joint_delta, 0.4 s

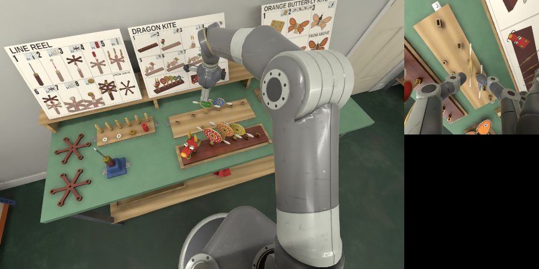R joints -46 42 13 76 -28 67 17, 459 559 158, 6 10 -99, 90 42 10, 21, tips 0 -23 176, 30 125 156, 0 21 178, -30 117 163. Torso joints 729. Base. Head 40 59. Camera -7 201 782, 39 33 -86, 64 -77 0

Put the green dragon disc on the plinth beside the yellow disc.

R496514499494498491501501t500501500i500499500m500499500r500504496 B500500500
